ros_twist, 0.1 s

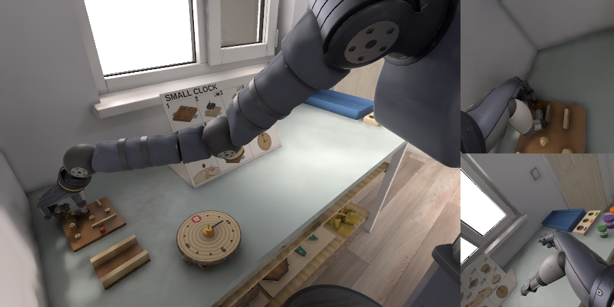R 435 -222 261, 36 88 -30, 92 -39 -3, 96, tips 15 -12 123, 21 106 124, 4 106 125, -13 107 122, -28 104 102. L 266 791 7, 0 0 -100, -28 -96 0, 13, tips 17 -28 106, 17 -67 107, 6 -43 74, -10 -40 66, -22 -40 59. Base. Camera -274 444 497, 84 -13 -52, -15 -99 0

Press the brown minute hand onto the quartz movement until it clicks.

right_twist: {linear: {x: 0.000, y: 0.000, z: 0.000}, angular: {x: 0.00, y: 0.00, z: 0.00}}
right_gripper: {position: 0.096}
right_thumb: {thumb_x: 0.000, thumb_y: 0.000, thumb_z: 0.000}
right_index: {index_x: 0.000, index_y: 0.000, index_z: 0.000}
right_middle: {middle_x: 0.000, middle_y: 0.000, middle_z: 0.000}
right_ring: {ring_x: 0.000, ring_y: 0.000, ring_z: 0.000}
right_little: {little_x: 0.000, little_y: 0.000, little_z: 0.000}
left_twist: {linear: {x: 0.004, y: -0.003, z: -0.001}, angular: {x: 0.00, y: 0.00, z: 0.00}}
left_gripper: {position: 0.013}
left_thumb: {thumb_x: 0.000, thumb_y: 0.000, thumb_z: 0.000}
left_index: {index_x: 0.000, index_y: 0.000, index_z: 0.000}
left_middle: {middle_x: 0.000, middle_y: 0.000, middle_z: 0.000}
left_ring: {ring_x: 0.000, ring_y: 0.000, ring_z: 0.000}
left_little: {little_x: 0.000, little_y: 0.000, little_z: 0.000}
cmd_vel: {linear: {x: 0.000, y: 0.000}, angular: {z: 0.00}}
